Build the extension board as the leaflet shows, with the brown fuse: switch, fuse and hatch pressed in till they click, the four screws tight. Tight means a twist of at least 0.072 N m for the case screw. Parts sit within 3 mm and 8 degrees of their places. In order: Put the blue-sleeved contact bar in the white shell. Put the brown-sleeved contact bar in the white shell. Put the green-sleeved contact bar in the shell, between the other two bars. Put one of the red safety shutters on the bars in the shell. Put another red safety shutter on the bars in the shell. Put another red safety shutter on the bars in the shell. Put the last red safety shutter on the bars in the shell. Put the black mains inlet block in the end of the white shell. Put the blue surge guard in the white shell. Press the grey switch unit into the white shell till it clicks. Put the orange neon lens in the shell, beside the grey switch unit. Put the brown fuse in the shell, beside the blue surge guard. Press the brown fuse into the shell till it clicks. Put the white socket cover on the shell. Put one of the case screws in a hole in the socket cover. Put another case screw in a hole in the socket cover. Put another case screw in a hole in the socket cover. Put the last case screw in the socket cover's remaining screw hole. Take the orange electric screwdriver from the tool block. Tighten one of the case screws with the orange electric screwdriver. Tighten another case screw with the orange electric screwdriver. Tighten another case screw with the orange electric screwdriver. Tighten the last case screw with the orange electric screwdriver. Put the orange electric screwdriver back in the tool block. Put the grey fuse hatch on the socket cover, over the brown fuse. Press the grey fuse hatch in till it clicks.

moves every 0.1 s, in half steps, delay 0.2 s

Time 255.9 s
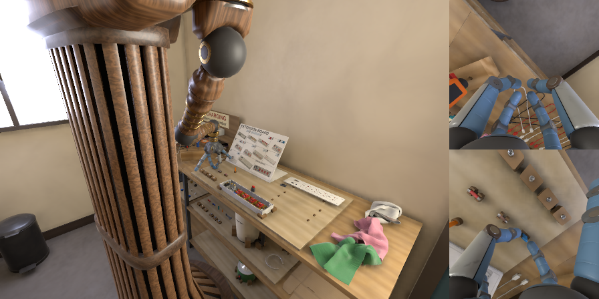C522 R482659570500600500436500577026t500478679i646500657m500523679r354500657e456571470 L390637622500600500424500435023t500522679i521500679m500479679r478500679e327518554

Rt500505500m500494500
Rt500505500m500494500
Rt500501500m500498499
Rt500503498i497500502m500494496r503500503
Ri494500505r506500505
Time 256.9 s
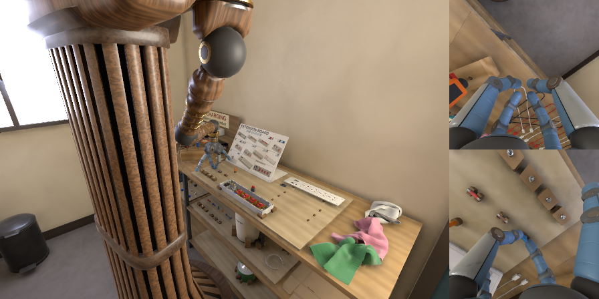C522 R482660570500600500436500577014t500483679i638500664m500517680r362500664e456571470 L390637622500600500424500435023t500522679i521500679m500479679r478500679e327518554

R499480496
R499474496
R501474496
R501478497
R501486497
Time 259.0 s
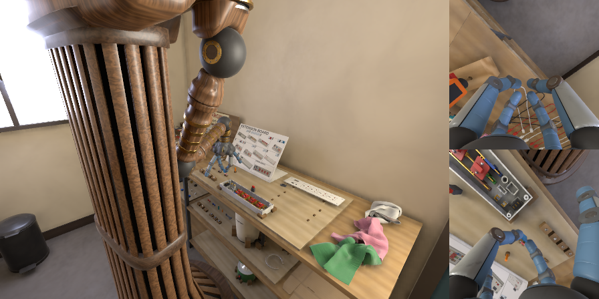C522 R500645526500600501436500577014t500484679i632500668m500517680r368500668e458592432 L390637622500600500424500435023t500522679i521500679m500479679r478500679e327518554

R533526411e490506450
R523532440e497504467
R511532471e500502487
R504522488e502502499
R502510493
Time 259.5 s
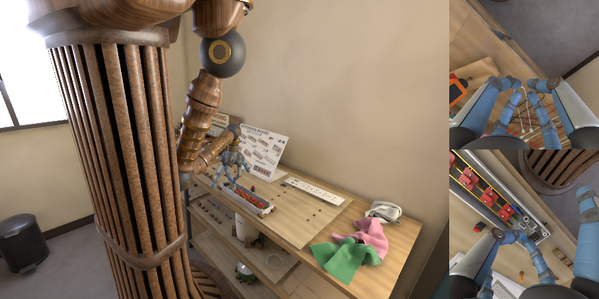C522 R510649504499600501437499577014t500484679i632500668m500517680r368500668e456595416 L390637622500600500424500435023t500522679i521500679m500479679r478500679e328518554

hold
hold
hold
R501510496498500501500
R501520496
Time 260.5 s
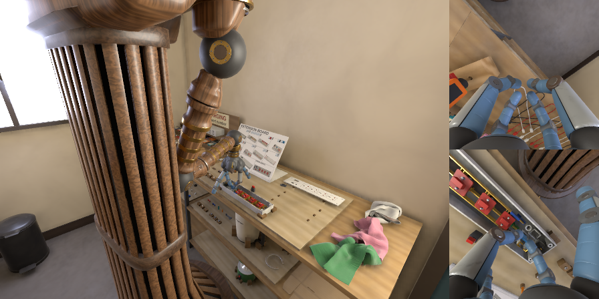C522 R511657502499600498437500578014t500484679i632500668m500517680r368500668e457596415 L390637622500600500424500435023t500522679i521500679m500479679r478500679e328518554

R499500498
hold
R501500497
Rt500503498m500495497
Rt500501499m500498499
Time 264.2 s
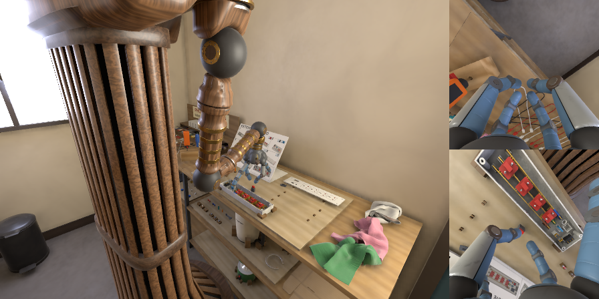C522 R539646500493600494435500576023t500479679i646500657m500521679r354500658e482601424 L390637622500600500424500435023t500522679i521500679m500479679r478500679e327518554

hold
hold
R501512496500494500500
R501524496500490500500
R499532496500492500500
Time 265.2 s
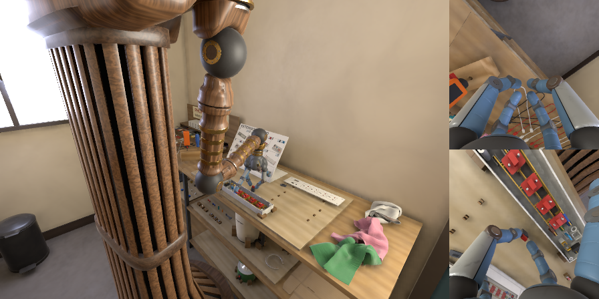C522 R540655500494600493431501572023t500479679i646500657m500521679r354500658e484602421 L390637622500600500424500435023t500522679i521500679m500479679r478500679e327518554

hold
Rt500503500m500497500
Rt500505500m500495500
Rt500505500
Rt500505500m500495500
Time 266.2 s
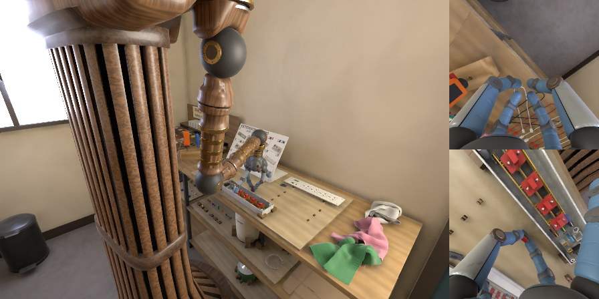C522 R540656500494600494431500572012t500485679i646500657m500516680r354500658e484602420 L390637622500600500424500435023t500522679i521500679m500479679r478500679e327518554

R499494496i492500506r508500506
R499488496t500512493i492500506r508500506
R499480498i492500505m501483490r508500506
R501474497i492500505r508500505
R501474496i492500505r508500505
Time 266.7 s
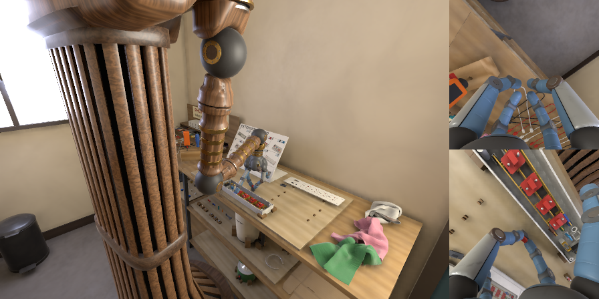C522 R540655500494600494431500572010t500486678i635500666m499515678r364500666e484602420 L390637622500600500424500435023t500522679i521500679m500479679r478500679e327518554

R499478496i493500504r508500505
R501486496i493500504m500483490r508500505
Ri493500504r508500505
hold
Ri495500503r503500501
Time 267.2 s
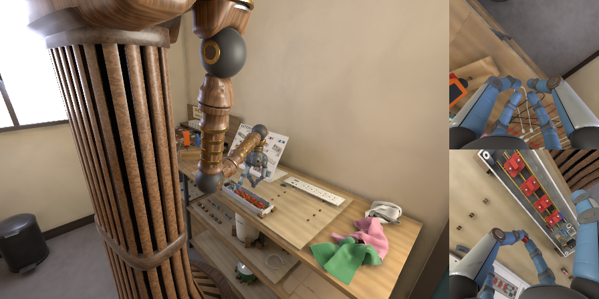C522 R540649500494600494431500572010t500486678i624500672m500515678r376500674e485602422 L390637622500600500424500435023t500522679i521500679m500479679r478500679e327518554

Ri494500503
hold
Rr503500501
hold
hold
R497498497
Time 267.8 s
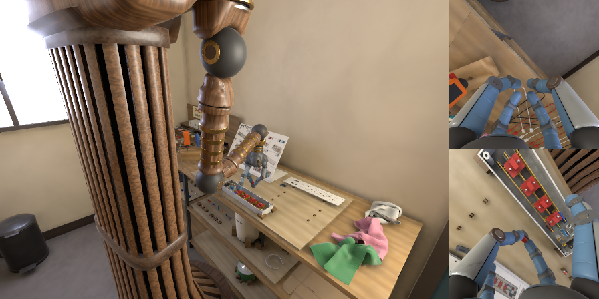C522 R540649500494600494431500572010t500486678i616500677m500515678r382500676e485602422 L390637622500600500424500435023t500522679i521500679m500479679r478500679e327518554

hold
hold
R501500497
hold
R497490497
R492472496e476492522
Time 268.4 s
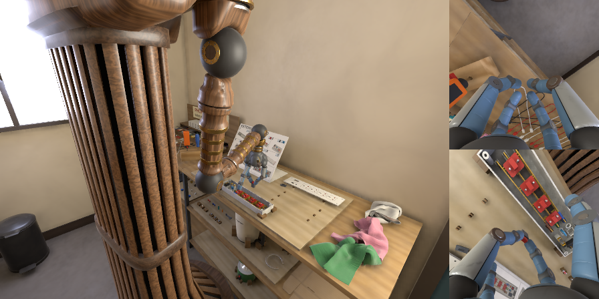C522 R540649500494600494431500572010t500486678i615500677m500515678r384500677e485602422 L390637622500600500424500435023t500522679i521500679m500479679r478500679e327518554

R472462500500502500500e443482536
R435466503501504502500e415476531
R408482506500506500500e396468523
R398498505498506501500e392464512
R396510506498506501500e409470497
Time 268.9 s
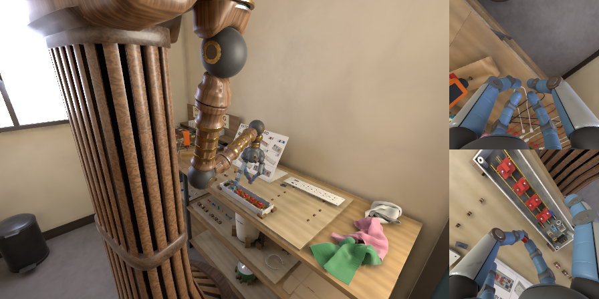C522 R533643500493600494432499573010t500486678i615500677m500515678r384500677e474599426 L390637622500600500424500435023t500522679i521500679m500479679r478500679e327518554

R400520505498504501500e430476483
R422526503498504501500e451482482
R453528500e472490489 L501496497
R478522499
R491510499
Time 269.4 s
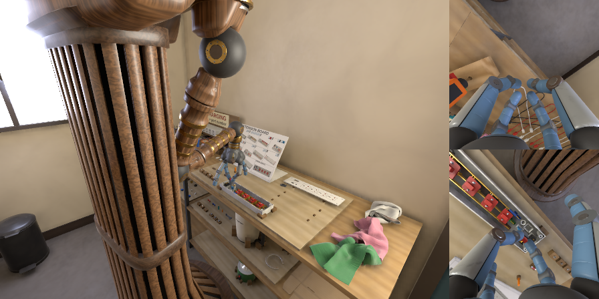C522 R507646502493600494436500577009t500486678i615500677m500515678r384500677e451592424 L390637622500600500424500435023t500522679i521500679m500479679r478500679e328518554

hold
R499500498
hold
hold
hold
R501510496
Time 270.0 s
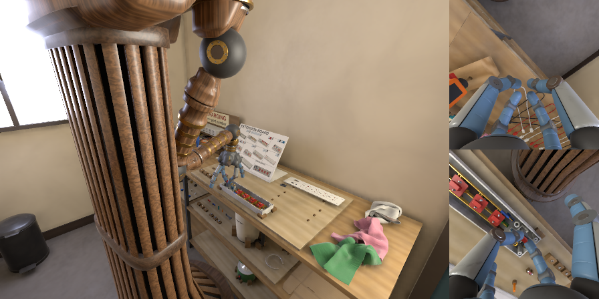C522 R504650503492600494436500577009t500486678i615500677m500515678r384500677e449591423 L390637622500600500424500435023t500522679i521500679m500479679r478500679e327518554

R501518496
R501518496
R499514498
R499512498
R499508498
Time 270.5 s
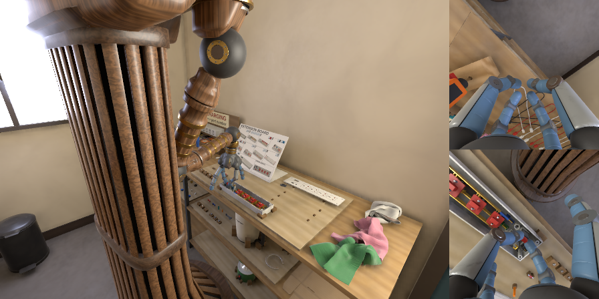C522 R504653502492600494436500577009t500486678i615500677m500515678r384500677e450592422 L390637622500600500424500435023t500522679i521500679m500479679r478500679e327518554

R501504497
hold
hold
hold
R499504498
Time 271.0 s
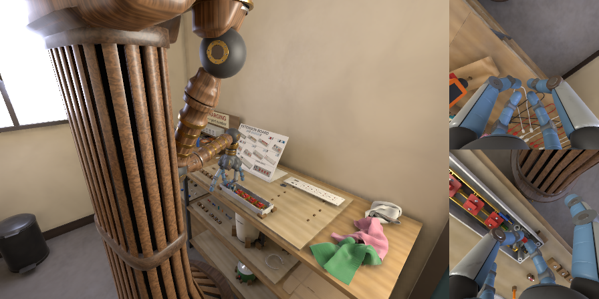C522 R504655503492600494436500577010t500486678i615500677m500515678r384500677e450592422 L390637622500600500424500435023t500522679i521500679m500479679r478500679e327518554

R499508496
R501510496
R501512497
R501516497
R501518496
R501516496
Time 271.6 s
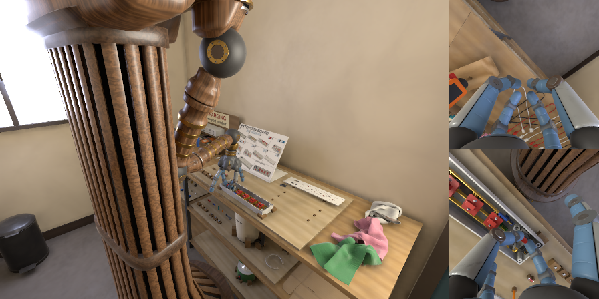C522 R504656503492600494436500577009t500486678i615500677m500515678r384500677e450592421 L390637622500600500424500435023t500522679i521500679m500479679r478500679e328518554

hold
R501510496
R501502496e496496506
R501496496
R501492496
R499492496
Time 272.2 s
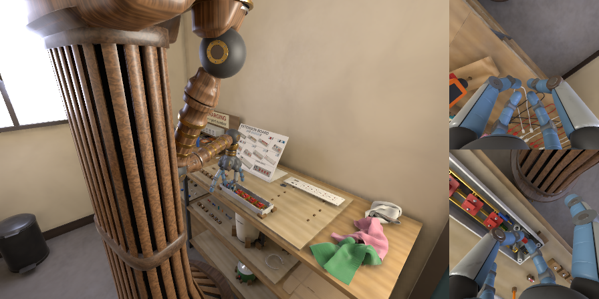C522 R504656503492600494436500577009t500486678i615500677m500515678r384500677e450592422 L390637622500600500424500435023t500522679i521500679m500479679r478500679e328518554

hold
hold
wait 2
R501500497
R501502497t500509495m501487492
R501502497t500503499m500495498
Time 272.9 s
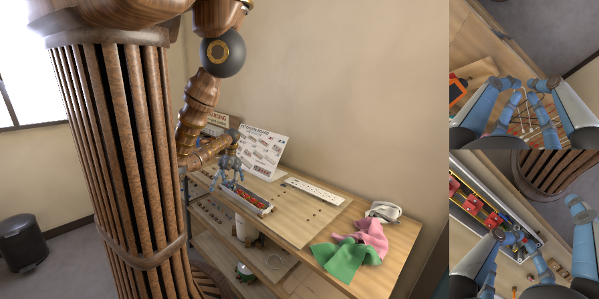C522 R504655502492600494436500577010t500486678i615500677m500515678r384500677e450591422 L390637622500600500424500435023t500522679i521500679m500479679r478500679e327518554

Rt500499500m500501500
Rt500499500m500501500
Rt500498499m500502499
hold
hold
Rt500499500
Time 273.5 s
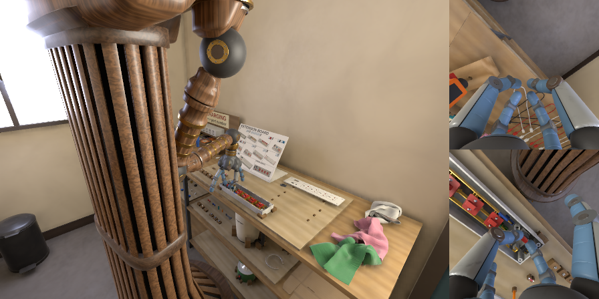C522 R504656503492600494436500577014t500484678i615500677m500518678r384500677e450591422 L390637622500600500424500435023t500522679i521500679m500479679r478500679e327518554

R499496498
R499484498
R501472504499504498500t500498501i531500481m500501501r470500481
R509470531499518498500t500502499i529500482m500497498r472500482
R516474562499532496500t500499501i525500483m500500501r476500483e496478576
R523480581500546494500t500503499i507500494m500496498r493500494
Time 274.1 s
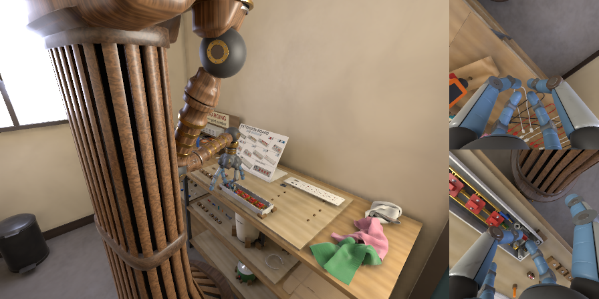C522 R504652503493600494437500578016t500483678i621500675m500518678r378500674e450591422 L390637622500600500424500435023t500522679i521500679m500479679r478500679e328518554

R522484590502552493500t500506497i496500503m500491496r504500503
R524484594502556493500t500499501i502500499m500501501r498500499
R527484597504558492500
R528486599505558492500
R525488597505558492500
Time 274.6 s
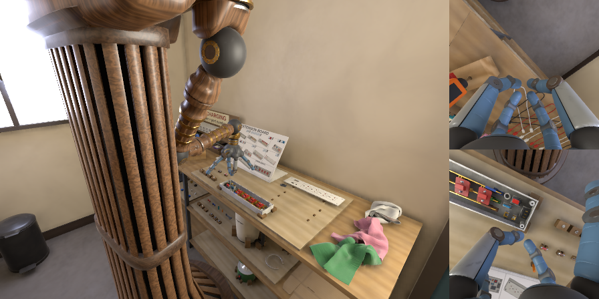C522 R509648522494600494469504595007t500486676i642500661m500513676r358500661e449582447 L390637623500600500424500435023t500522679i521500679m500479679r478500679e327518554

R524492595505556492500
R523496592506552493500
R518506566505538496500
R509514537503518497500
R503512514504506499500
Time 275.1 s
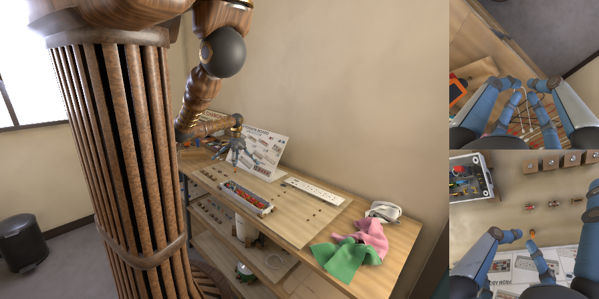C522 R517645552499600498528502596016t500482679i646500658m500518679r355500659e453566472 L390637622500600500424500435023t500522679i521500679m500479679r478500679e327518554

R501506502504502499500
R499500498
hold
hold
R499500498
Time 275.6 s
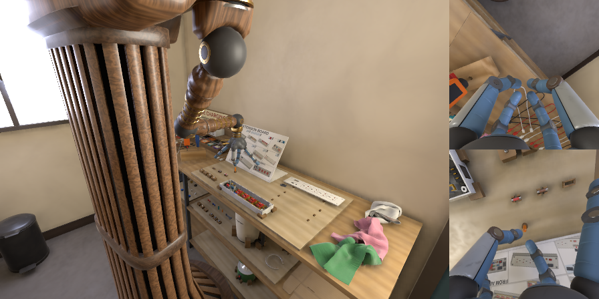C522 R519648557500600499537501593016t500482679i646500658m500518679r355500659e455564476 L390637622500600500424500435023t500522679i521500679m500479679r478500679e327518554

hold
R496510495500498500500
R493522494500494500500
R494530496
R497530497
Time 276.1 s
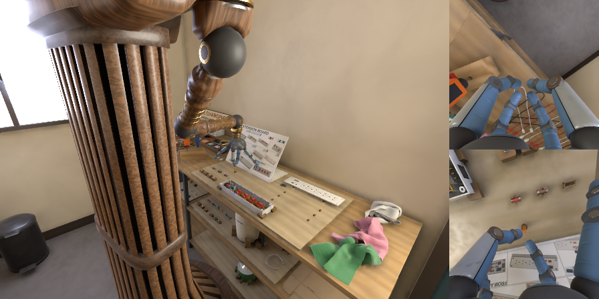C522 R518650557500600499535501594016t500482679i646500658m500518679r355500659e455564475 L390637622500600500424500435023t500522679i521500679m500479679r478500679e327518554

R499526498
R499516498
R499508496
hold
hold
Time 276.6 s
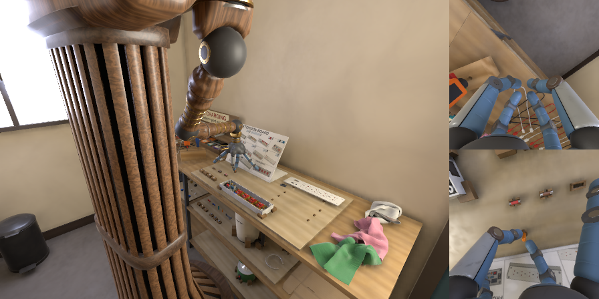C522 R517656557500600499534501594016t500482679i646500658m500518679r355500659e457567474 L390637622500600500424500435023t500522679i521500679m500479679r478500679e327518554

Rt500503500m500498500
Rt500506500m500495500
hold
Rt500506500m500495500
Rt500506500m500494500
Rt500502498m500497498
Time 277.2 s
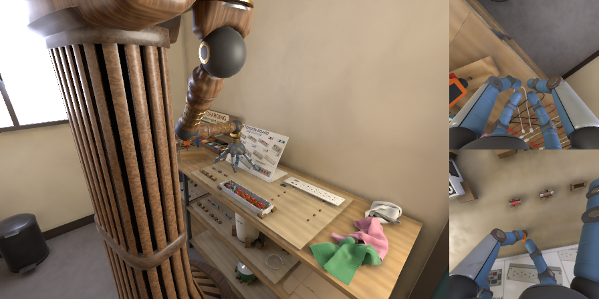C522 R517657557500600499534501594008t500487679i646500658m500515679r355500659e457567474 L390637622500600500424500435023t500522679i521500679m500479679r478500679e327518554

Rt500503497i496500504m500494496r502500502
Ri494500505r504500503
R501498497i493500506m500495497r505500504
R501492497i495500504r504500503
R499486498i495500504
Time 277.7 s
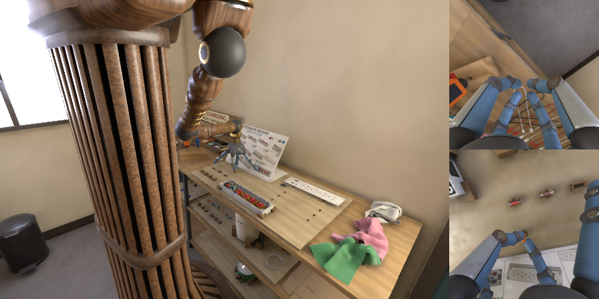C522 R517657557500600499534501594005t500488679i643500660m500513679r357500661e457567474 L390637622500600500424500435023t500522679i521500679m500479679r478500679e327518554

R499480498
R499474496i496500503r497500498
R499474498
R501476497
R501484497
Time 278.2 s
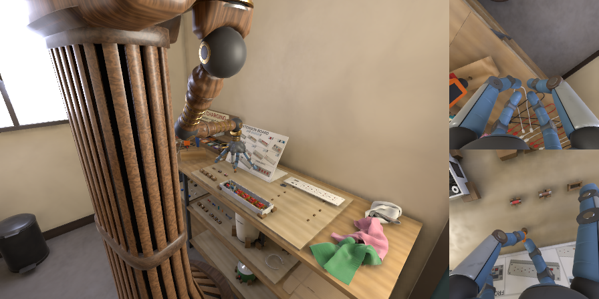C522 R517653557500600499534500594005t500488679i636500666m500513679r366500667e456566474 L390637622500600500424500435023t500522679i521500679m500479679r478500679e327518554

hold
hold
hold
hold
Re495486510
R501496497e487468522
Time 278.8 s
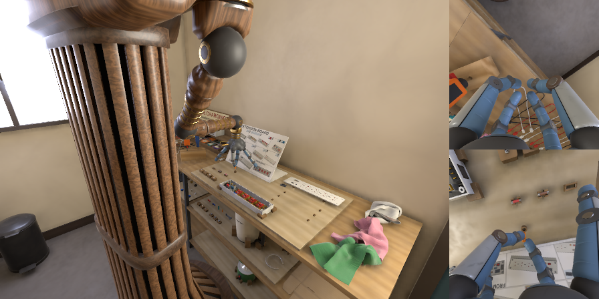C522 R517650557500600499534501594005t500488679i635500667m500513679r363500665e455565475 L390637622500600500424500435023t500522679i521500679m500479679r478500679e327518554

R499496498e484458527
Re485456529
Re487456528
Re489456528
Re493456528
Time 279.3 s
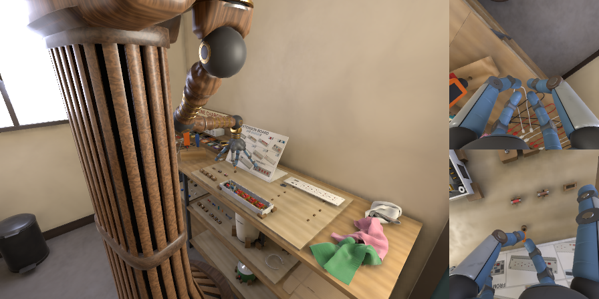C522 R517650557500600500534500594005t500488679i635500667m500513679r363500665e451557480 L390637622500600500424500435023t500522679i521500679m500479679r478500679e327518554

R501498496500500500500e495454527
R498490490
R496478478500498500500e483500489
R491474452499494498500e472538457
R488476421499492498500e465566428
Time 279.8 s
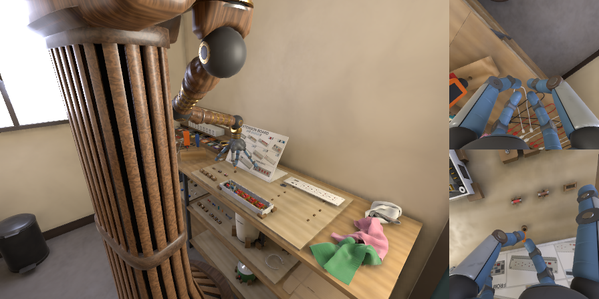C522 R517649557499600500534500594005t500488679i635500667m500513679r363500665e448546486 L390637622500600500424500435023t500522679i521500679m500479679r478500679e327518554

R483482402500490500500e458560421
R483486395499488503500
R482490394499488503500
R483492395498488501500
R482496394496488501500
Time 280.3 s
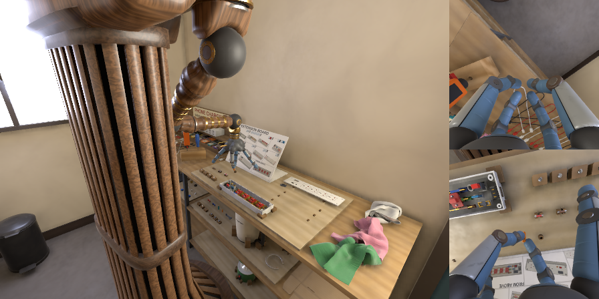C522 R514643536500600500526500597005t500488679i635500667m500513679r363500665e436558468 L390637622500600500424500435023t500522679i521500679m500479679r478500679e327518554

R482498394497488503500
R483508395496488501500e468514435
R483520400496488501500e470506441
R486528422498490501500e475496462
R492534456e485488493
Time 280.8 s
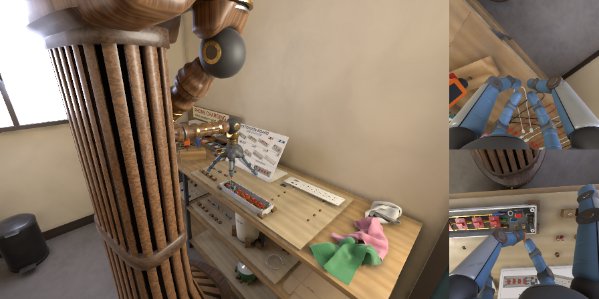C522 R509643508500600500515500599005t500488679i635500667m500513679r363500665e425564448 L390637622500600500424500435023t500522679i521500679m500479679r478500679e327518554

R498528484e493488511
R500514494498500501500e500494511
R499504496e500496506
Re501498502
hold
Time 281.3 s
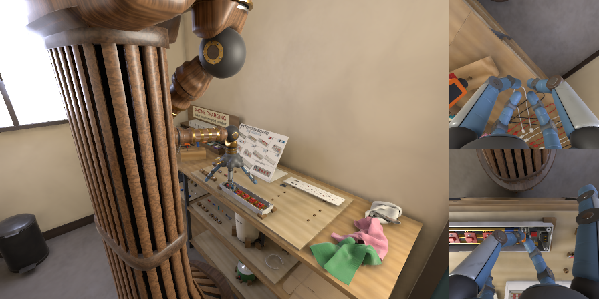C522 R508650498499600499510501599005t500488679i635500667m500513679r363500665e421562444 L390637622500600500424500435023t500522679i521500679m500479679r478500679e328518554

hold
hold
R501510497
R501518497498500501500
R501518497
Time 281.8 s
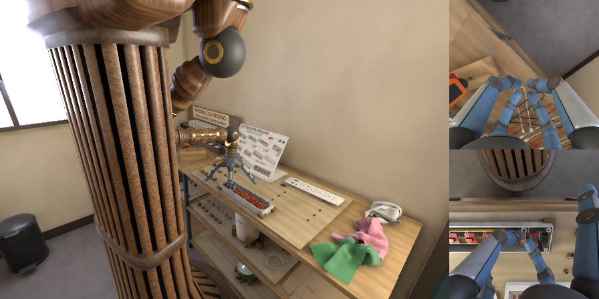C522 R507650497499600499510501599005t500488679i635500667m500513679r363500665e421562444 L390637622500600500424500435023t500522679i521500679m500479679r478500679e327518554

R499512498
R501508496
R501508496502500499500
hold
hold
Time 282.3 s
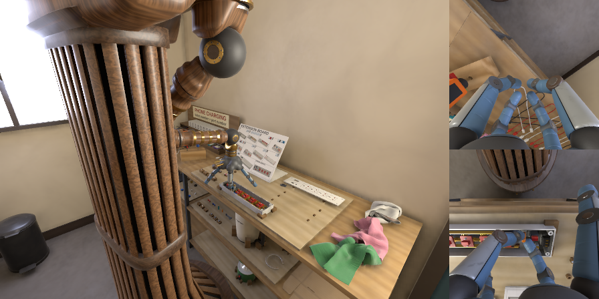C522 R507654497499600498510502599005t500488679i635500667m499513679r363500665e423564443 L390637622500600500424500435023t500522679i521500679m500479679r478500679e327518554

R499500498
hold
hold
Rt500502499i499500500m502497499
Rt500501500m501499500
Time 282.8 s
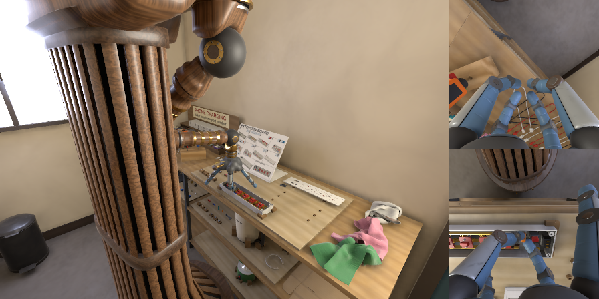C522 R507655497499600499510501599005t500488679i635500667m499513679r363500665e423564443 L390637622500600500424500435023t500522679i521500679m500479679r478500679e328518554

Rt500499500i501500500m500501500r499500500
Rt500499500
Rt500498499m500502499
Rt500497500m500503500
Rr501500501
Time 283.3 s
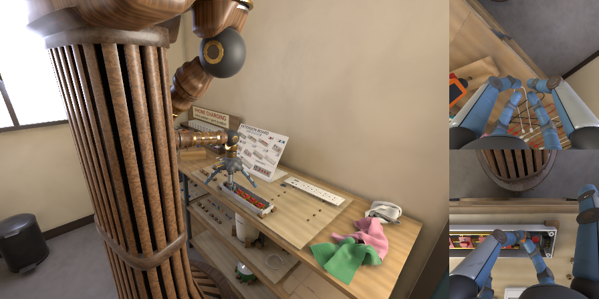C522 R507655497499600499510501599007t500487679i635500666m498513679r363500666e423564443 L390637622500600500424500435023t500522679i521500679m500479679r478500679e328518554

Rm501503500
Rm501503500
R501496496m501503501r499500500
R501492496t500497500
R499494498t500498500
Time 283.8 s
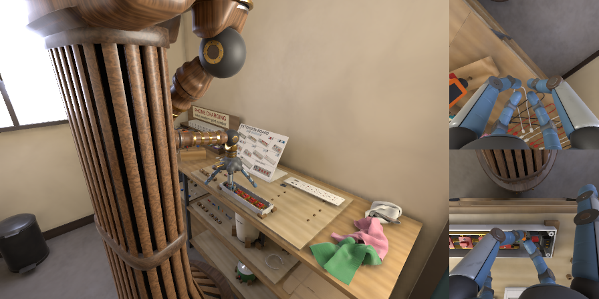C522 R507655497499600499510501599011t500486679i635500667m498516678r364500666e423564443 L390637622500600500424500435023t500522679i521500679m500479679r478500679e327518554

hold
Rt500501500m501500500
R501498497m501499500
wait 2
R498480501t500496500i502500499m501503500r498500498
R496462512500496500500t500491500i506500495m502510500r494500495e502506493
